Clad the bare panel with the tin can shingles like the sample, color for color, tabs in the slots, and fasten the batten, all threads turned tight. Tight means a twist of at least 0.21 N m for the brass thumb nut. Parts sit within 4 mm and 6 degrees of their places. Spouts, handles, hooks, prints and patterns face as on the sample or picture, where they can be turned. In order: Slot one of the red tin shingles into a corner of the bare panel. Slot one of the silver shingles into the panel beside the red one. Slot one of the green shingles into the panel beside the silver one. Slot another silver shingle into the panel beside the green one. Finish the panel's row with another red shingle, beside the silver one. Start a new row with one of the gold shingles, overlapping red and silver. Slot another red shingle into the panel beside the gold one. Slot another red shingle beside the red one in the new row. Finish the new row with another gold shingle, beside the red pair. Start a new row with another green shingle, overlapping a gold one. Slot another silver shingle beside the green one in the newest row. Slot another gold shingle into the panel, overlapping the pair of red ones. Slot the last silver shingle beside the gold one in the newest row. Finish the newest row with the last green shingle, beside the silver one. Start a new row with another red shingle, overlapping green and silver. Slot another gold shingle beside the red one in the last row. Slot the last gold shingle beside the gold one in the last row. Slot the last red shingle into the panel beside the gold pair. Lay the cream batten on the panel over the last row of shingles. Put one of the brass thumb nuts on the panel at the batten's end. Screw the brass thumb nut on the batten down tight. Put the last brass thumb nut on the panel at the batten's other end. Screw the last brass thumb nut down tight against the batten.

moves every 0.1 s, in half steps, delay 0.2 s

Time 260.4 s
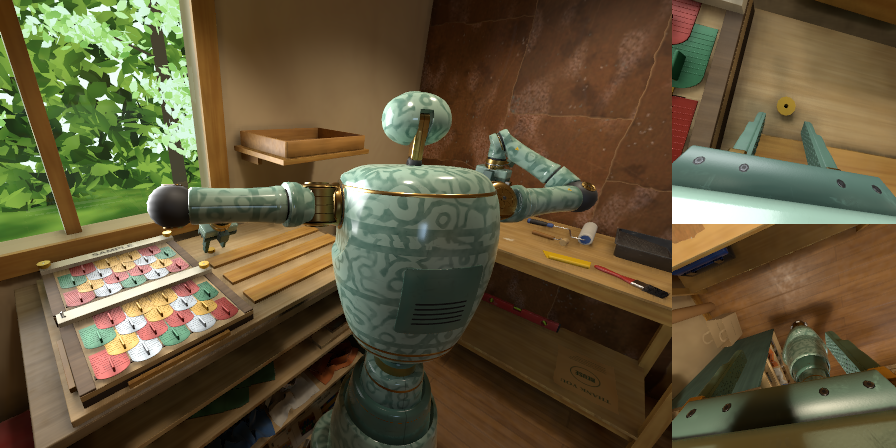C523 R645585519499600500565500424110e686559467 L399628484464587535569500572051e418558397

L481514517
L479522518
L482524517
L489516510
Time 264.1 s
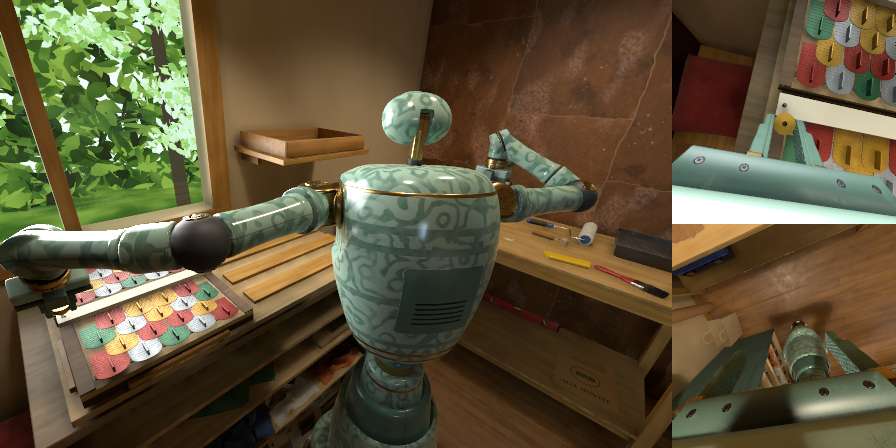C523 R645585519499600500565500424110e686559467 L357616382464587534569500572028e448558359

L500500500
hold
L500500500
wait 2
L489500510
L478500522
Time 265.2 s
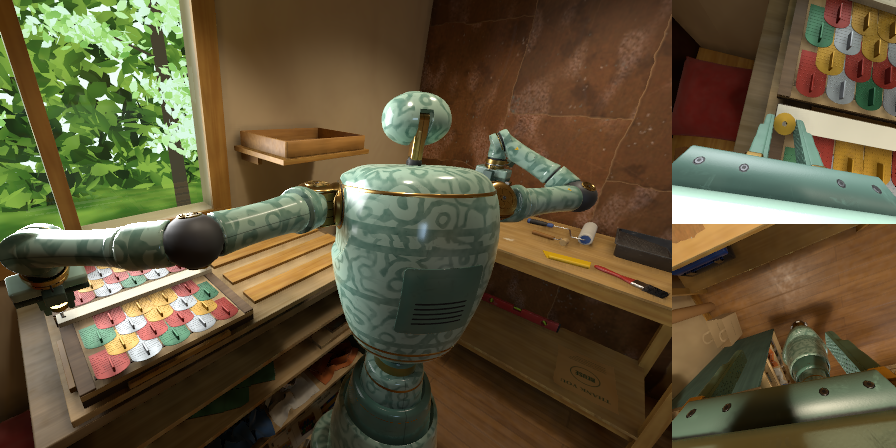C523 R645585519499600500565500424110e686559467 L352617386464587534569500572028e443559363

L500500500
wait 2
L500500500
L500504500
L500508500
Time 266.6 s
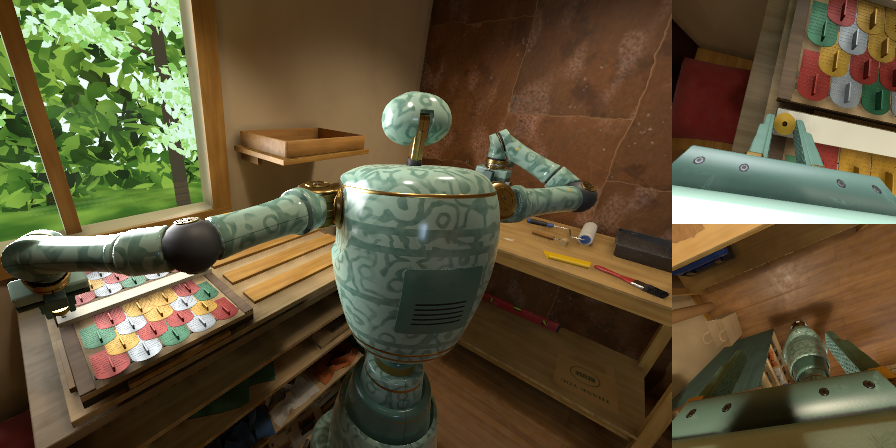C523 R645585519499600500565500424110e686560467 L351620387464587534569500572028e442561363

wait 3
L500500500
L500502500
L500504500
L500504500
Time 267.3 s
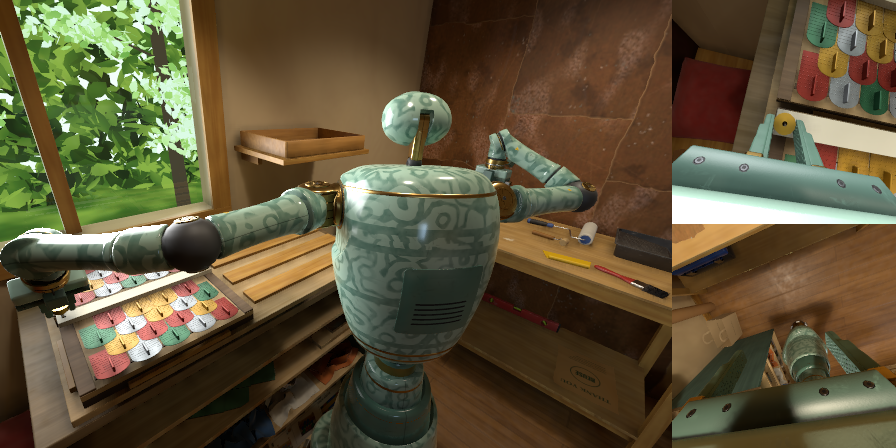C523 R645585519499600500565500424110e686560467 L351620387464587534569500572028e442561364

L500504500
L502504499
L502504499
L500506500
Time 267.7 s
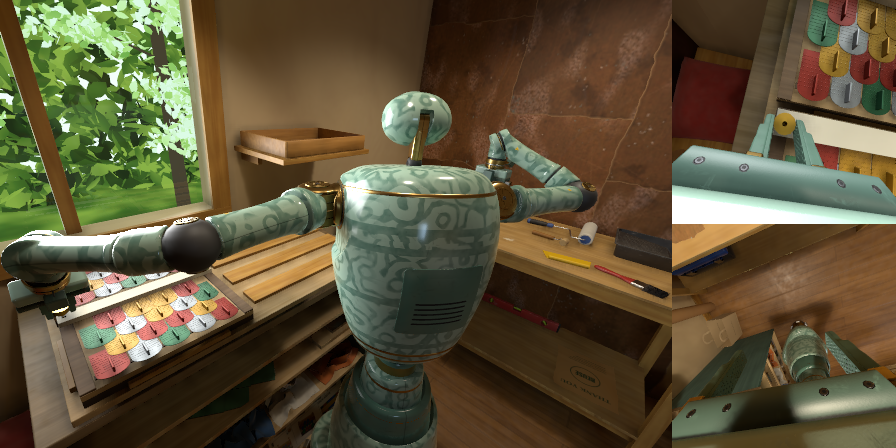C523 R645585519499600500565500424110e686560467 L351621387464587534569500572028e442562363

L500506500
L500504500
L501504502
hold
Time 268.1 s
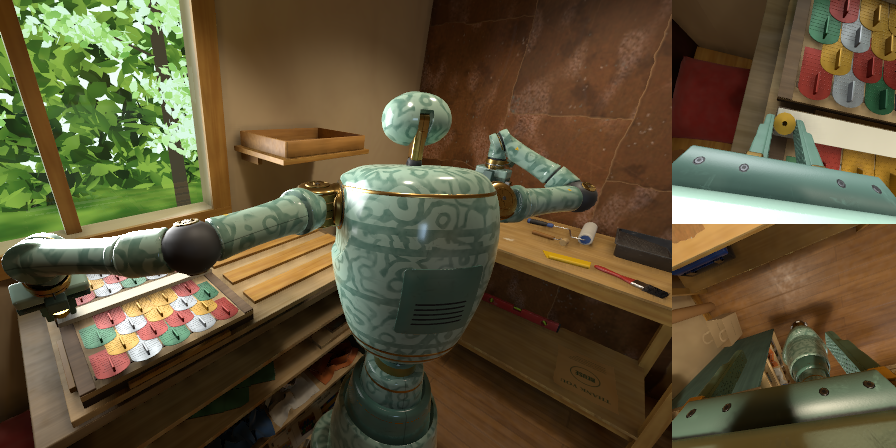C523 R645585519499600500565500424110e686560467 L351622387464587534569500572028e442563364

L500506500
hold
L501506502
hold
L503506501
L502506499
L500506500
hold
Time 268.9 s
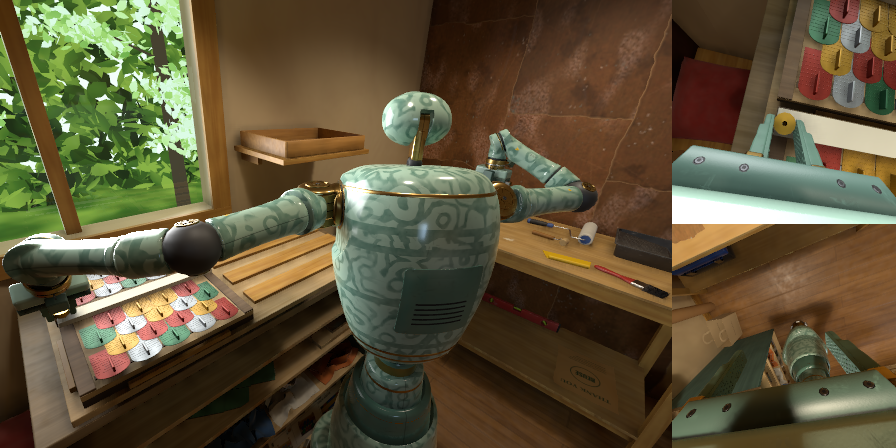C523 R645585519499600500565500424110e686560467 L351622387463586534569500572028e442563363

L498504501
L498506501
L499506503
L499506504
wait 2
L501506504
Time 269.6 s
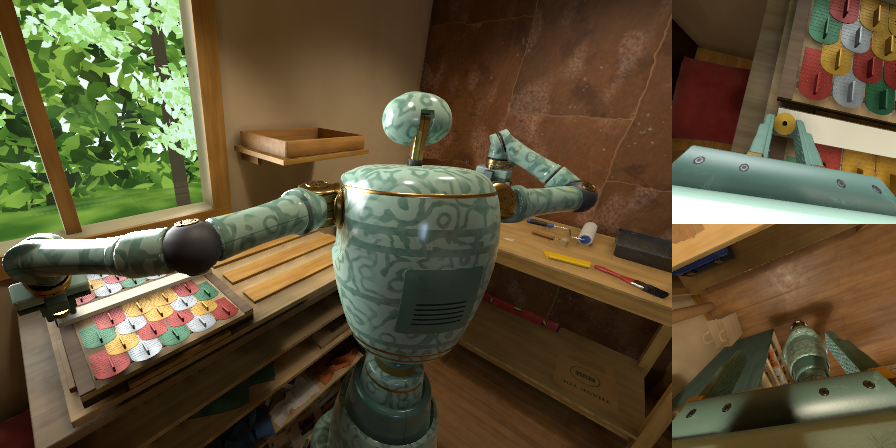C523 R645585519499600500565501424110e686560467 L351622387463587534569500573028e442563364

L504506505
L503506503
L505506502
hold
L504506501
L504506499
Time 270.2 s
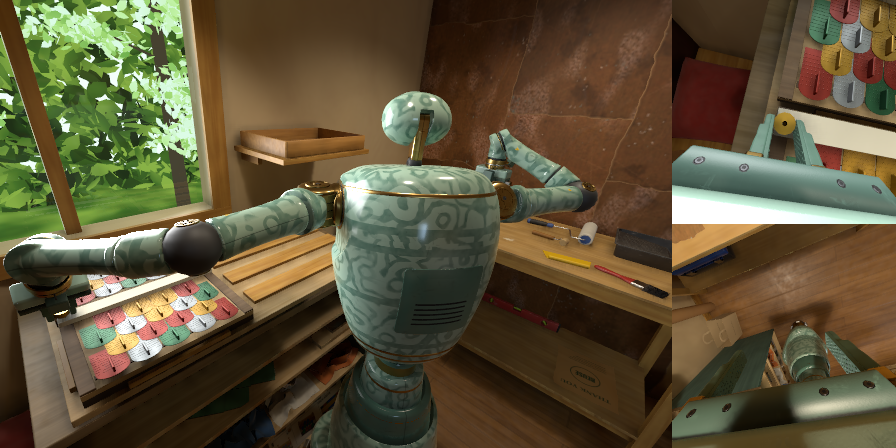C523 R645585519499600500565500424110e686560467 L351622386463586534569501573027e443563363

hold
L504504499
L501506497
L499506496
hold
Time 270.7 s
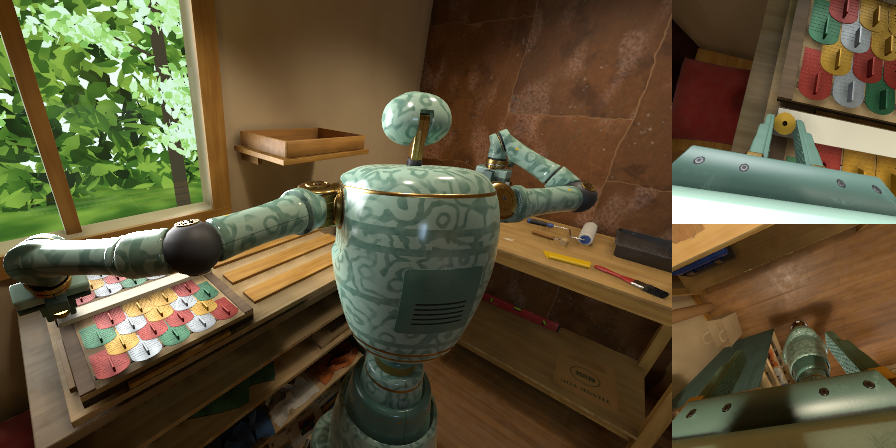C523 R645585519499600500565500424110e686560467 L351622386463586535569501572027e442563363

hold
L495506498
hold
L493506498
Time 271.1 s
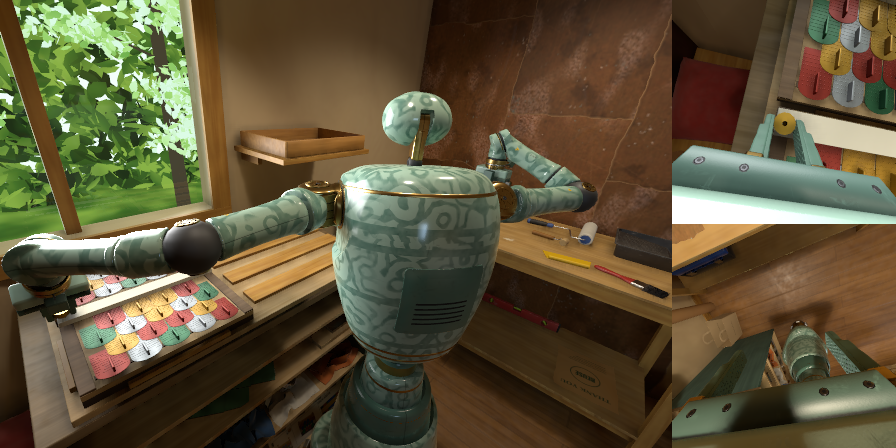C523 R645585519499600500565501424110e686560467 L351622386464587535569500572027e442563364

L494506500
L492506503
hold
L494508502
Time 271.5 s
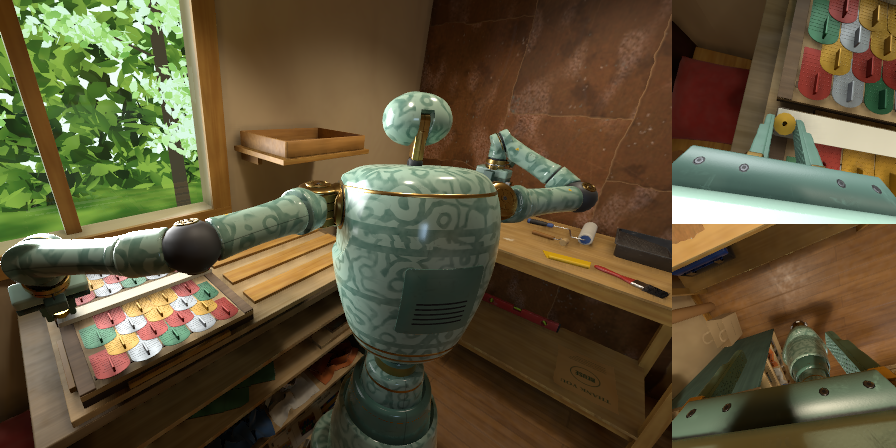C523 R645585519499600500565501424110e686560467 L351622387464587535569500572027e441563364

L495508504
L496506506
L496506508
L498508507500500500500
L501508508
L501506510
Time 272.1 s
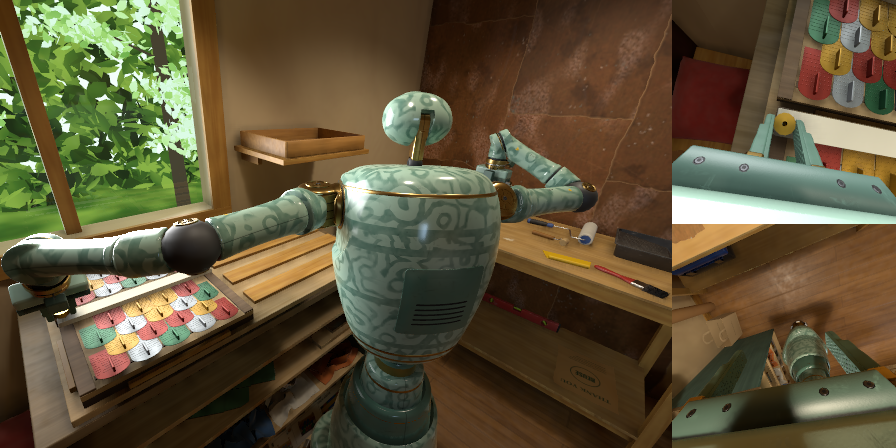C523 R645585519499600500565501424110e686560467 L351622387464587535569500572027e442563364

L503506509
L507506508
L506506506
L503506503501502497500
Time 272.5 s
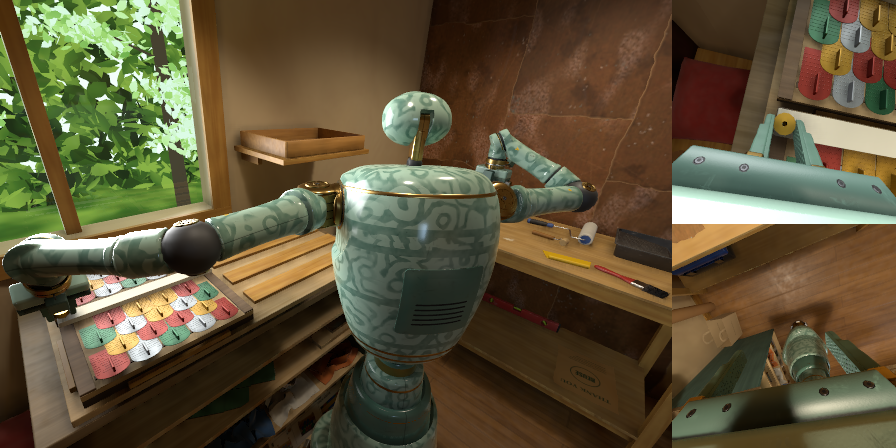C523 R645585519499600500565501424110e686560467 L351622387463586534569501572027e442562363

L501506502
L498504501
L497506499
L495506498
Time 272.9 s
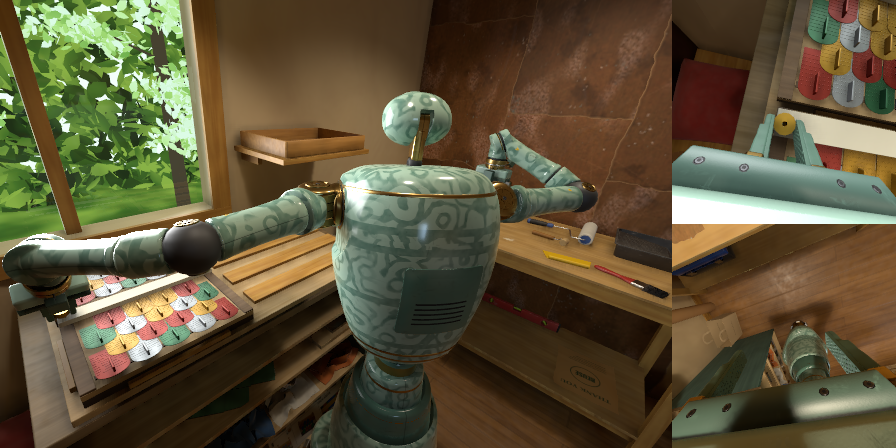C523 R645585519499600500565500424110e686560467 L351622387464586535570500572027e442563364

hold
L497506497
L497506499498502501500
L497506497
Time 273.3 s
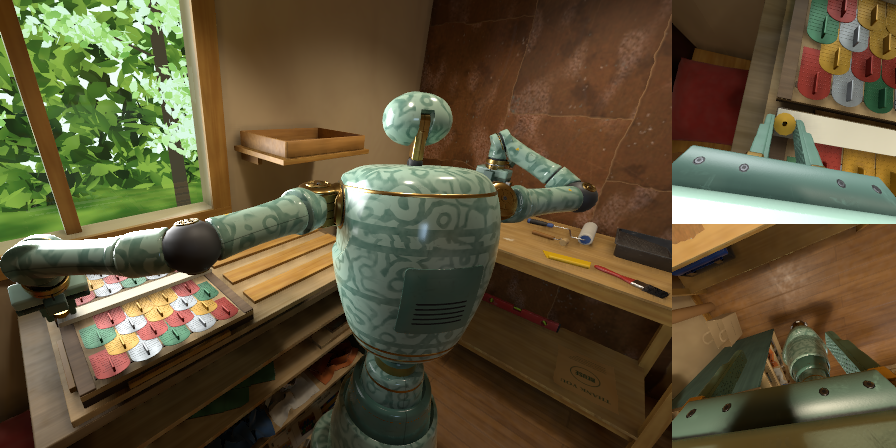C523 R645585519499600500565501424110e686560467 L351622387464586536570500571027e442563364

L497506492
hold
hold
L496506489
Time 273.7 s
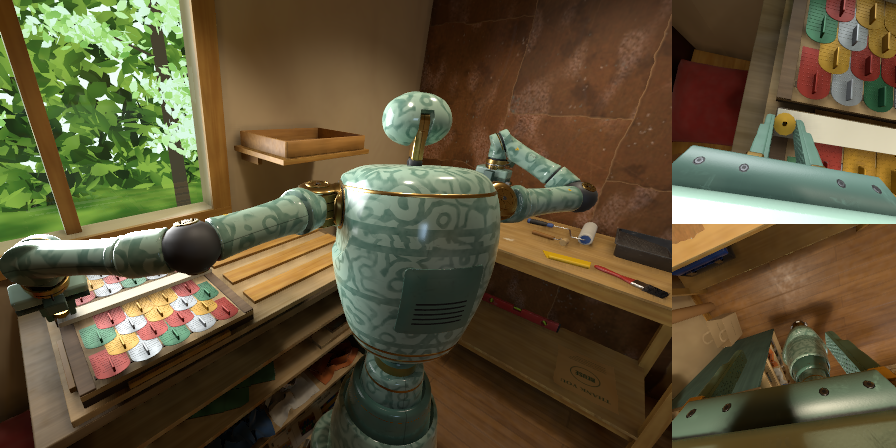C523 R645585519499600500565500424110e686560467 L351622387465586536571500570027e441563364

L495506487
L493506486
L499502498500500500500
hold
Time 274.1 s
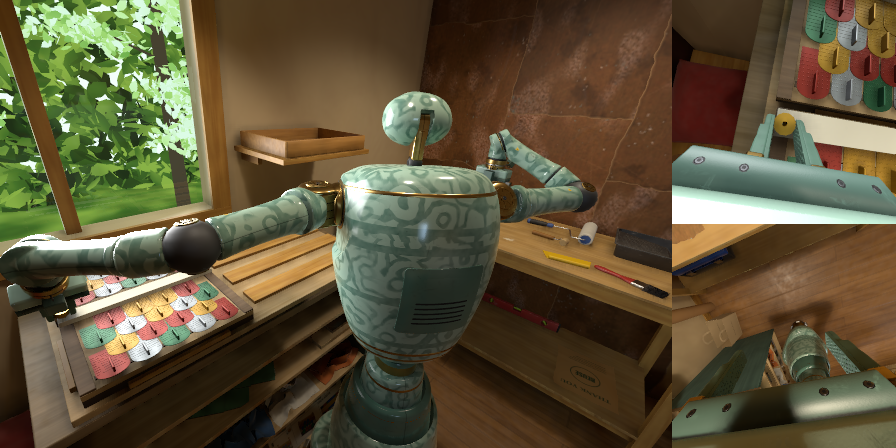C523 R645585519499600500565500424110e686560467 L351622386465586536571500570027e441563365

L500502500
hold
hold
L499502498500500500515
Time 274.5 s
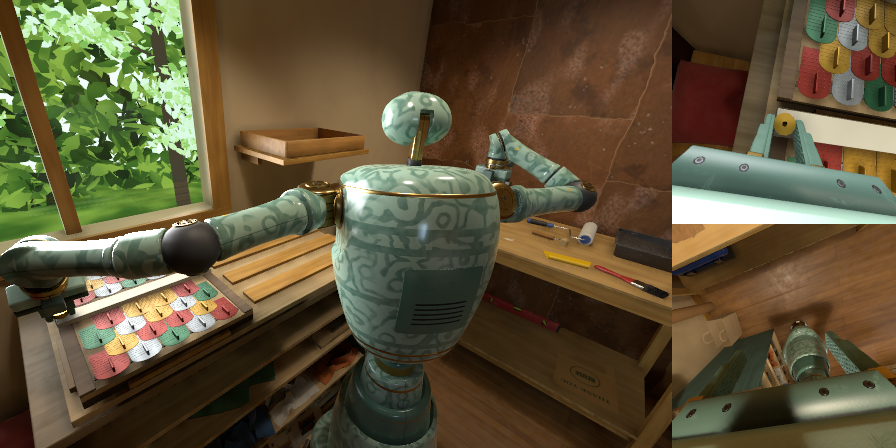C523 R645585519499600500565500424110e686560467 L351622386465586537571500570027e441563364

hold
hold
hold
L500498500499498498500
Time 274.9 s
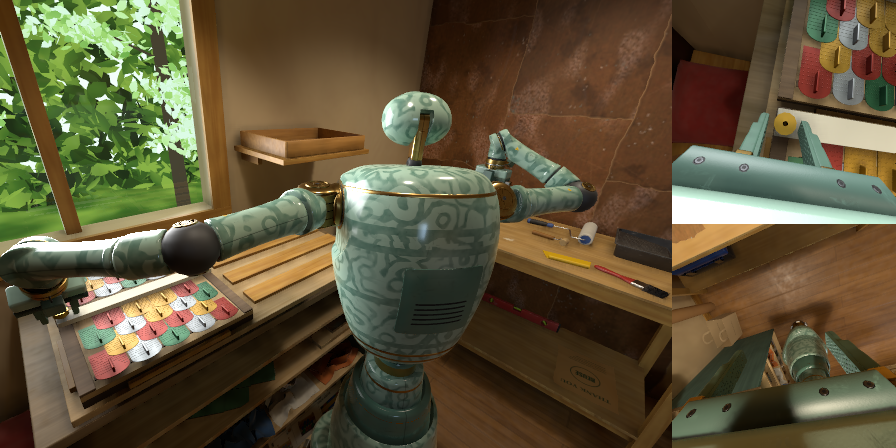C523 R645585519499600500565500424110e686560467 L351623386465586537572500570042e441563364

L500500500490492489500
L500502500480482477500
L502502499474462469500
L501502497473444465500
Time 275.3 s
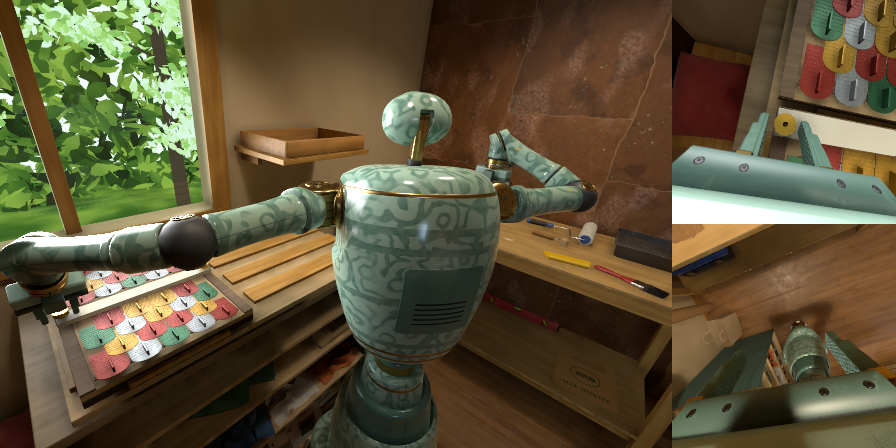C523 R645585519499600500565501424110e686560467 L351623386471592528566499575042e438559368

L501502497479426463500
L499502498486414465500
L499502498493406473500
L500500500498402482500e470520548
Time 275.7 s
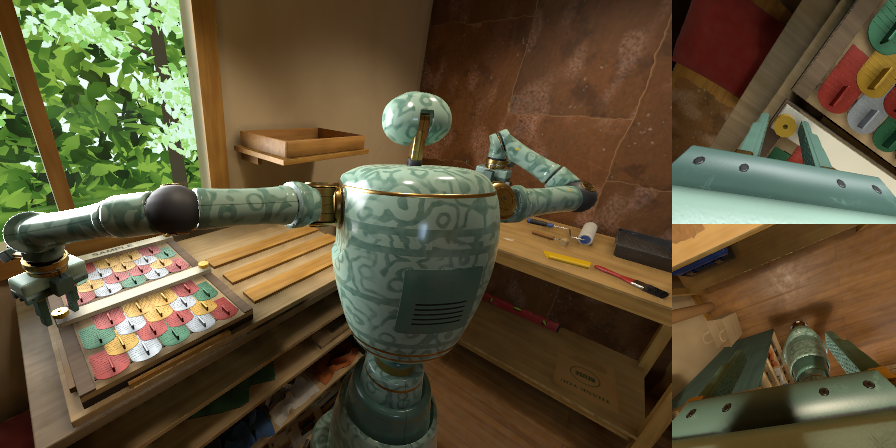C523 R645585519499600500565500424110e686560467 L351623386491600503518499598042e426552383

L502498499501400491500
L502500499499400498500
L499500498498400501500
L499500498499398503500
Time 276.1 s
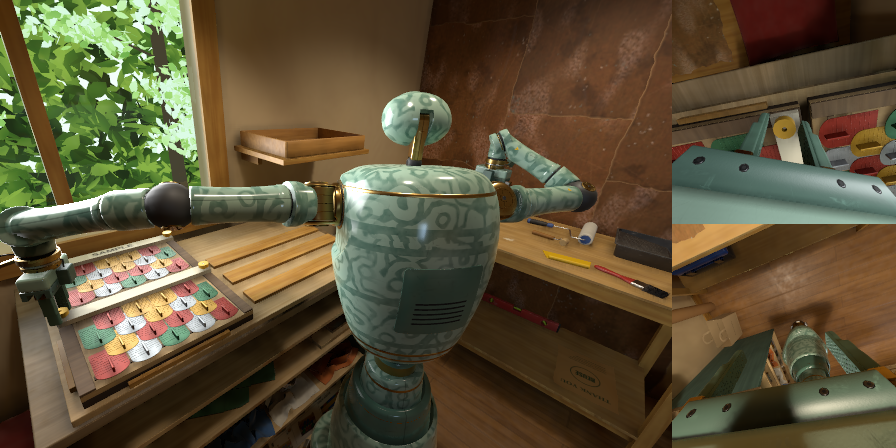C523 R645585519499600500565500424110e686560467 L351624386500600500445500584042e422554389

L500500500499398503500
L500498500501398502500e503502497
L500498500501398502500
L500500500501398502500
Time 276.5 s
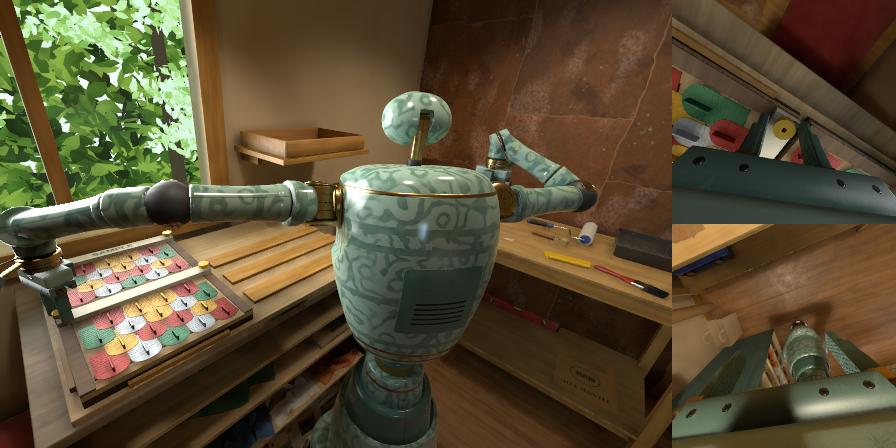C523 R645585519499600500565500424110e686560467 L351624386500600500402500521042e422554389

L499500498499400503500
L499500498499400503500
L502498499501398502500
L503500501501400502500e501500496
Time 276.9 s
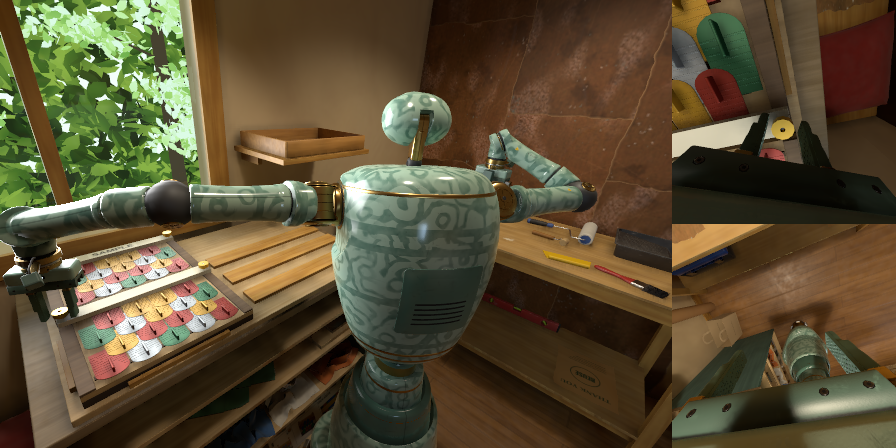C523 R645585519499600500565500424110e686560467 L351624386499600500416499446042e422553390

L500500500500400500500
L500500500501400502500
L500500500499412503500
L502498499500432500500
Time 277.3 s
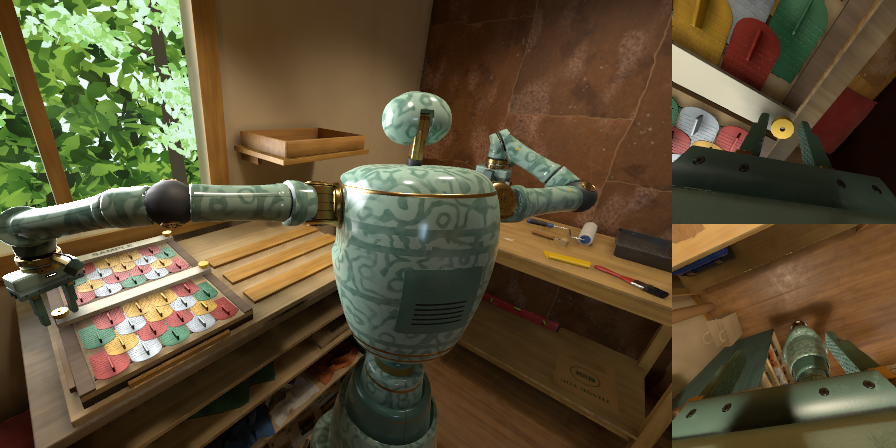C523 R645585519499600500565500424110e686560467 L351624386499600500477500403042e422553390

L500498500500462500500
L500500500500486500500
hold
hold
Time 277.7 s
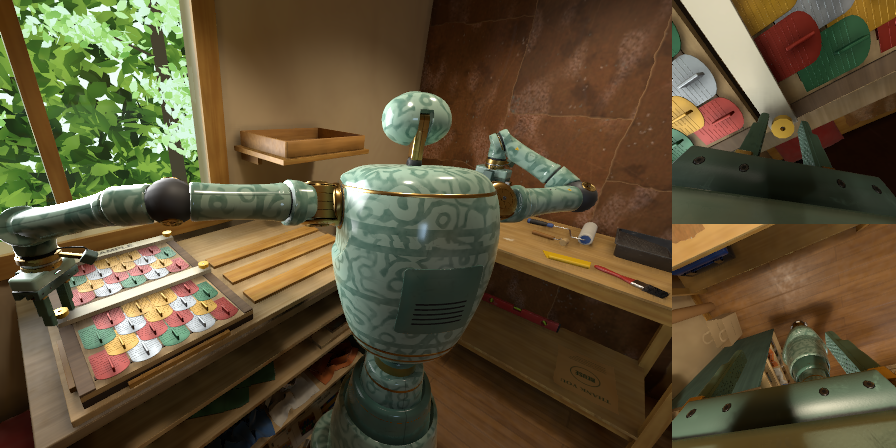C523 R645585519499600500565500424110e686560467 L351624386500600500510500401042e421553390

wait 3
L500500500
hold
hold
L498498501500502500480
L496496501500508500500
L498496501500530500500
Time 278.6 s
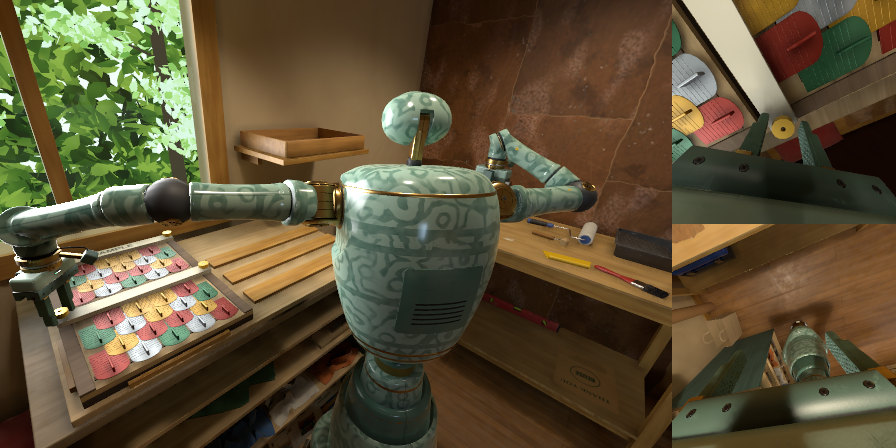C523 R645585519499600500565500424110e686560467 L351624386500600500510500400039e421553391

L498498501500558500500e502504495
L500498500500586500500
L500498500501606497490
L501498497501614497500
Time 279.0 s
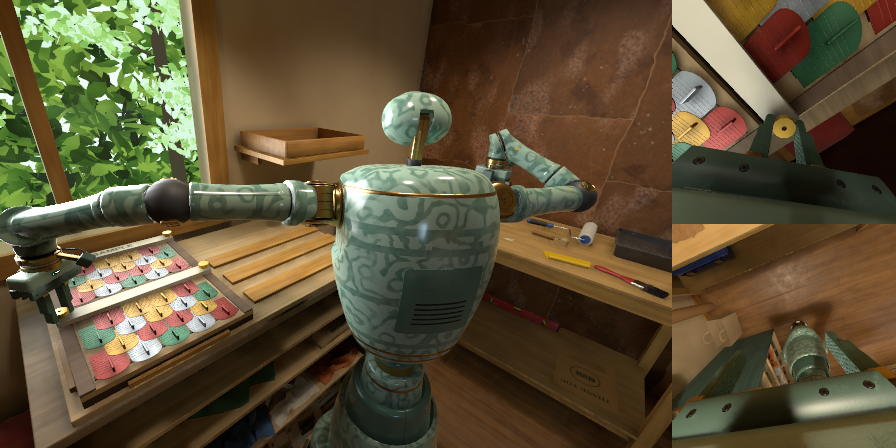C523 R645585519499600500565500424110e686560467 L351624386500600500478500403027e422553390

L501498497499614498504
L499498498499614498500e501504497
L499498498501608497500
L499498496501582497500
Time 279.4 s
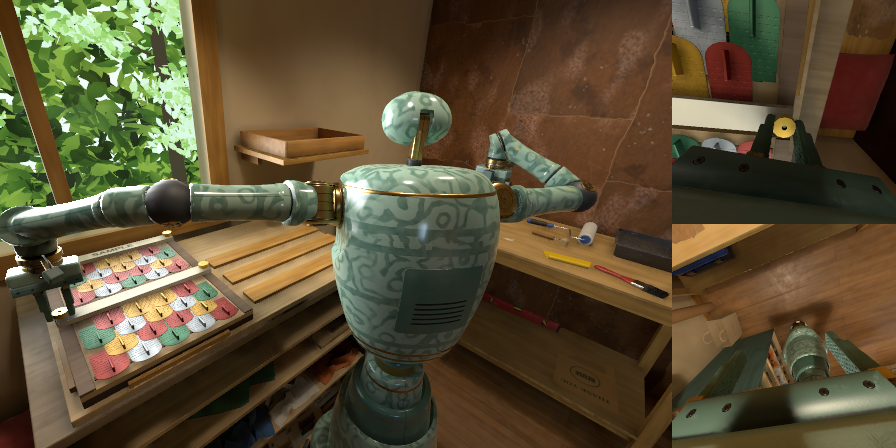C523 R645585519499600500565500424110e686560467 L351624387500600500411500454027e422554390

L499498496500554500500
L499498496500542500500
L499498496500538500500
L499498496498538501500
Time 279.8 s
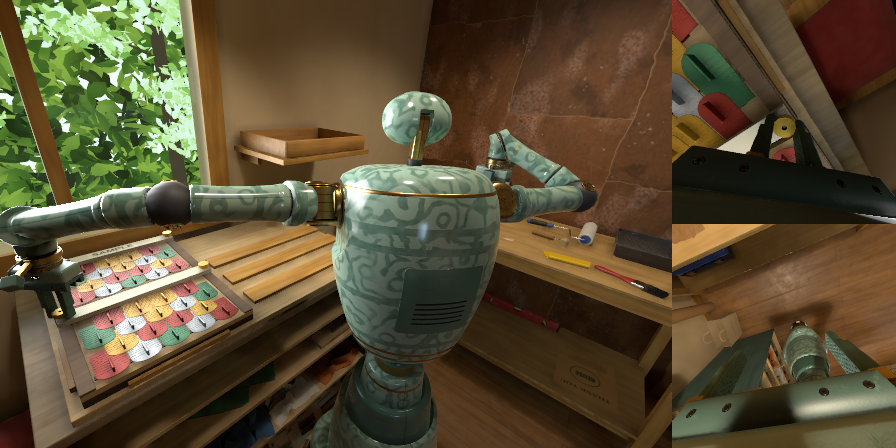C523 R645585519499600500565500424110e686560467 L351624387500600501400500509027e422554390

L496498495498542501500
L496498495500570500500
L496498495499600498500
L496498495499612498500e502508499
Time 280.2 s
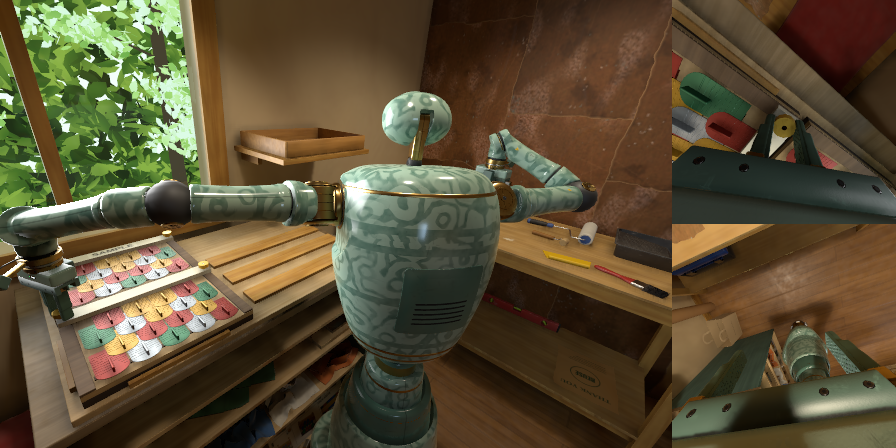C523 R645585519499600500565500424110e686560467 L351624387500600501409500542027e422554390

L496498495500614500500
L497498497500616500500
L497498497500616500500
L495498498499614498500
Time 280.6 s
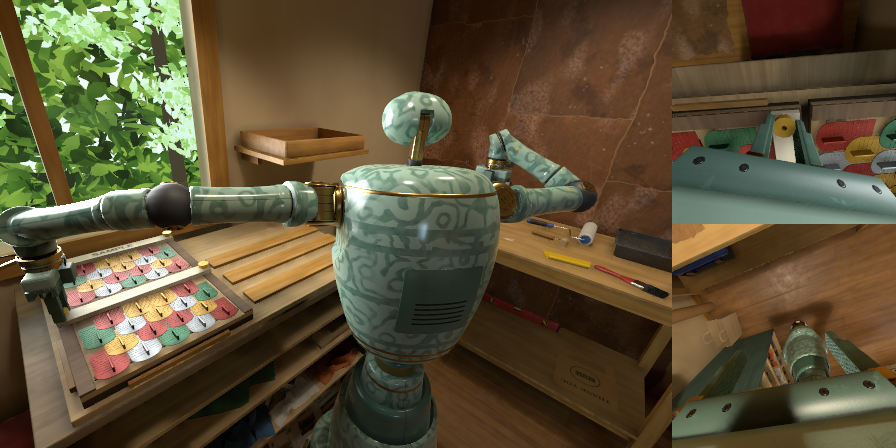C523 R645585519499600500565500424110e686560467 L351624387501600501472500596027e422555389

L497498497499614498500
L497498499502614499500
L497498499502616499500e502504495
L497498499501616497500
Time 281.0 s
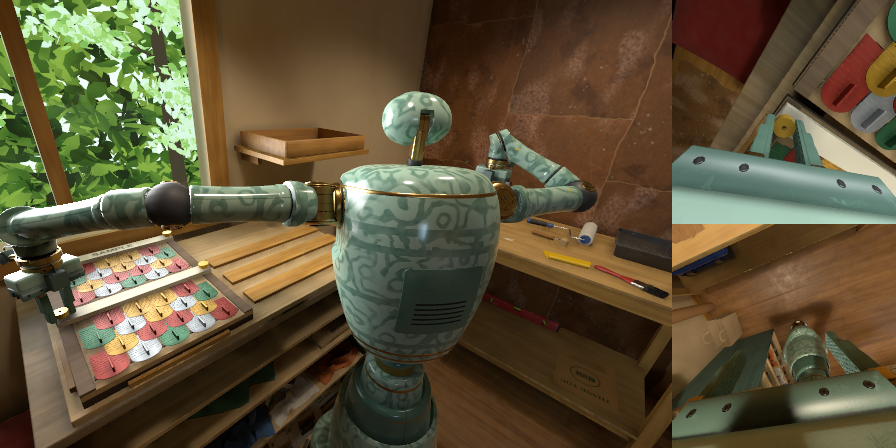C523 R645585519499600500565500424110e686560467 L351624386501600500556500583027e422554389

L498498501501616497500
L498498501501616497500
L500498500501612497500
L500498500501596497500
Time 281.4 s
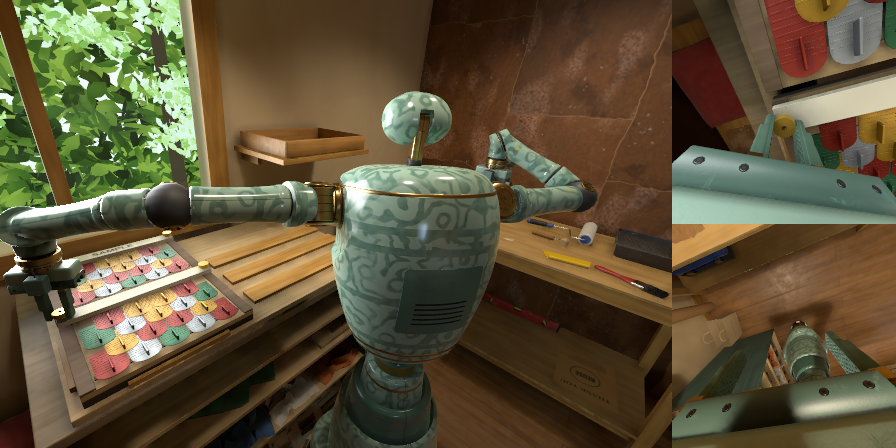C523 R645585519499600500565500424110e686560467 L351624386500600499600500510027e422555389

L500498500499574498500
L502498499499540498500
L502498499499512498500e501508497
L502498499499502498500
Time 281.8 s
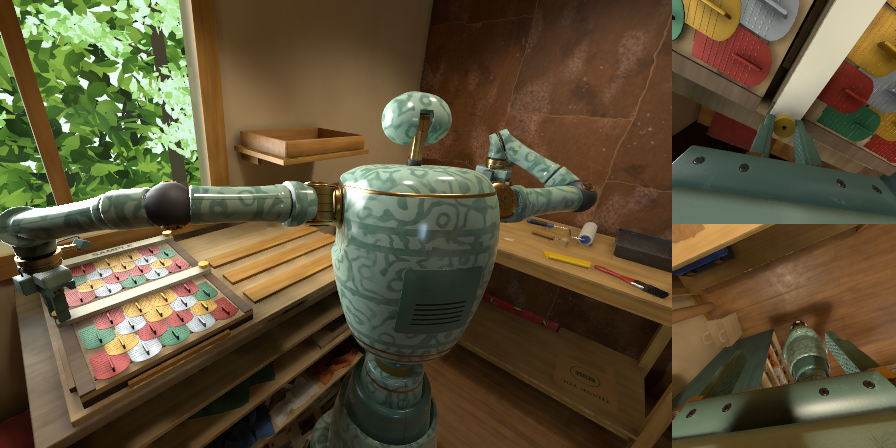C523 R645585519499600500565500424110e686560467 L351624386499600500585500448027e422554389

hold
hold
L502498499500498500514
L502498499500494500500
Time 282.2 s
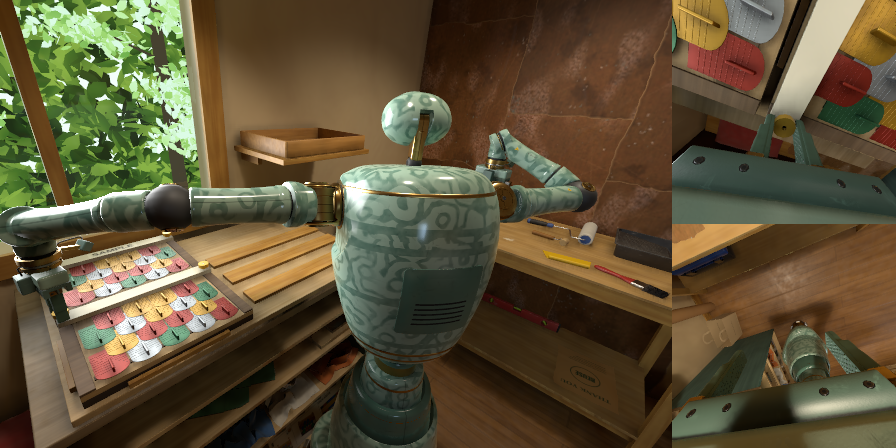C523 R645585519499600500565500424110e686560467 L351624386500600500584500446027e422555389

L503498501500470500500
L501500502500442500500
L500500500500416500500
L500500500500398500500
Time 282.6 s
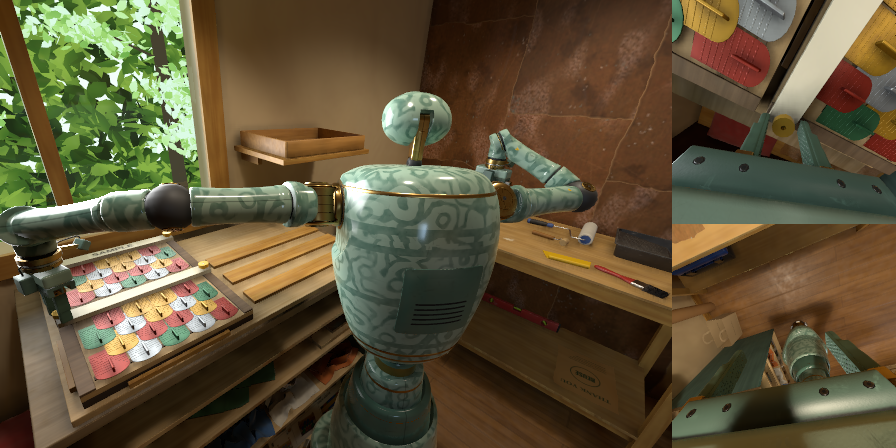C523 R645585519499600500565500424110e686560467 L351624386500600500594500467041e422555389

L499498498499390503500
L500498500499388503500
L500498500499390503500
L500500500501390502500e501504497
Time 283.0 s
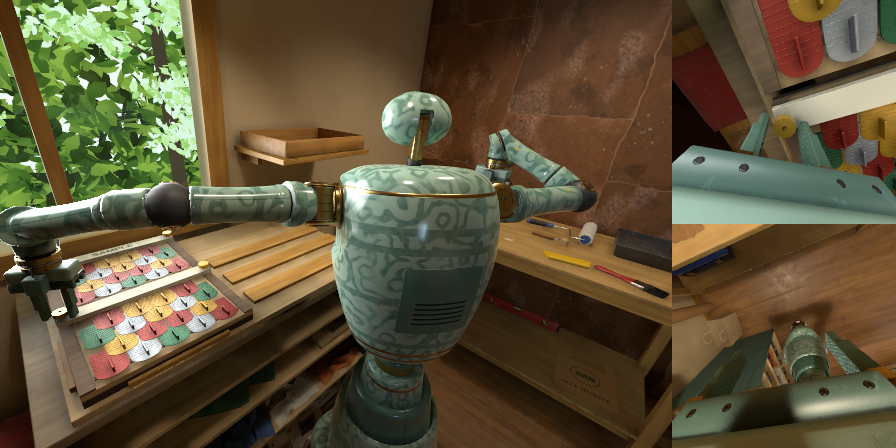C523 R645585519499600500565500424110e686560467 L351624386500600500589500545041e422554390

L500500500501390502500
L500500500499390503500
L500500500499390503500
L500498500501390502500
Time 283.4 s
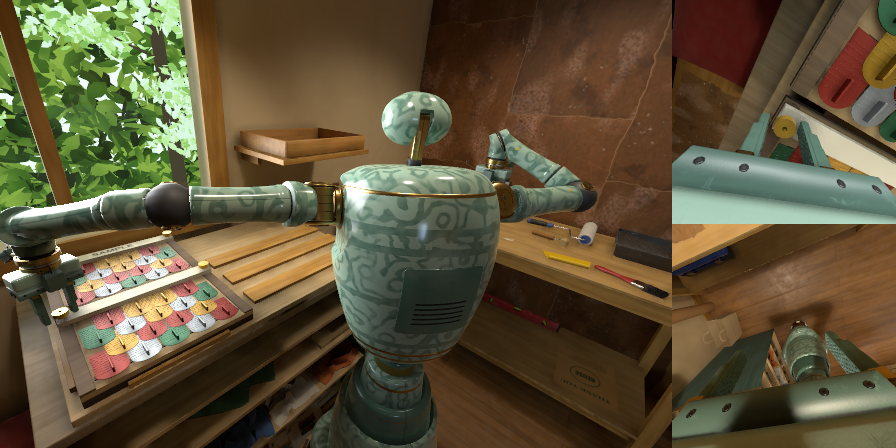C523 R645585519499600500565500424110e686560467 L351624386500600500525500597041e422555390

L500498500501390502500e499502498
L500500500499390503500
L500500500499390503500
L500498500501388502500
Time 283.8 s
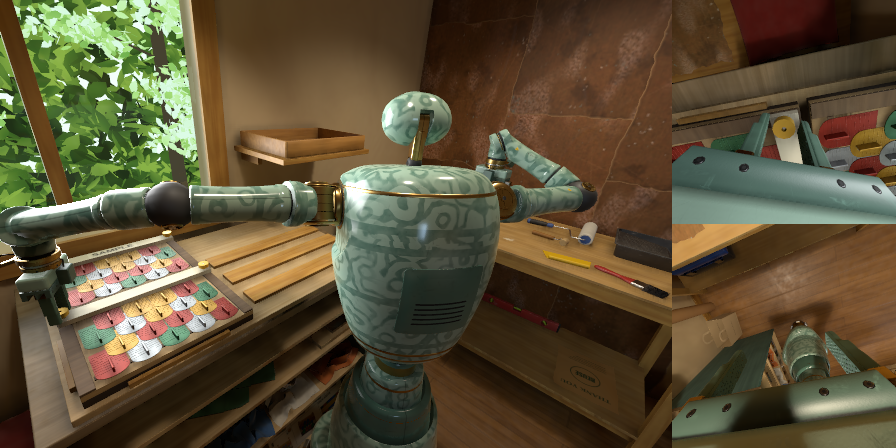C523 R645585519499600500565500424110e686560467 L351624386500600500444500583041e422554389

L500498500501388502500e499502498
L499500498498388501500
L500500500500390500500
L500500500501390502500
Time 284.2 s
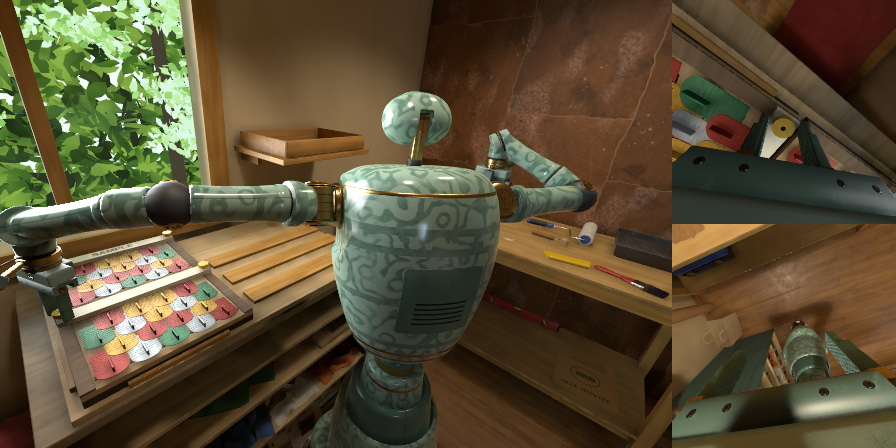C523 R645585519499600500565500424110e686560467 L351624386500600500401500512041e422554390

L500500500499390503500
L500498500499388503500e501504496
L500498500501388502500
L500500500501392502500
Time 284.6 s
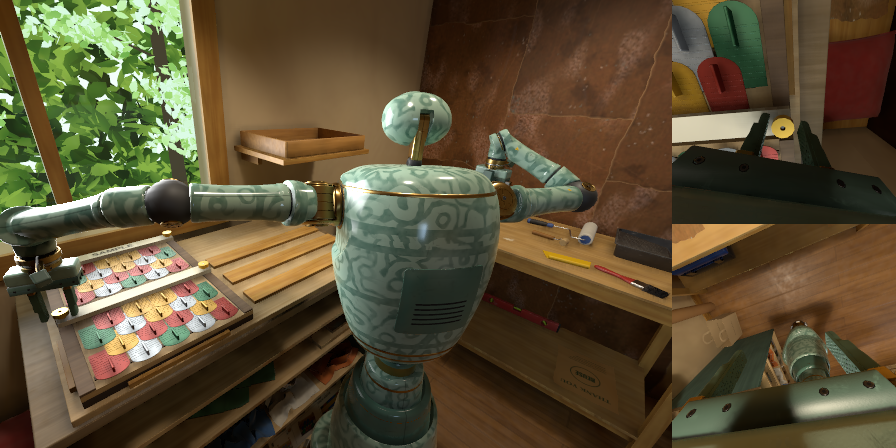C523 R645585519499600500565500424110e686560467 L351624386500600500425499434041e422554390

L500500500498408501500
L500500500500428500500
L500500500501460502500
hold
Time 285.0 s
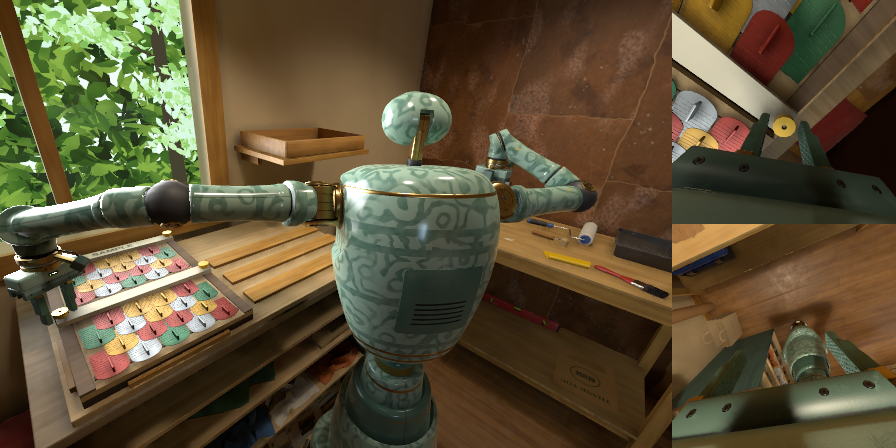C523 R645585519499600500565500424110e686560467 L351624386500600500486500401041e421554391

hold
hold
L500498500500502500482
L500498500500506500500
L502500499499530498500
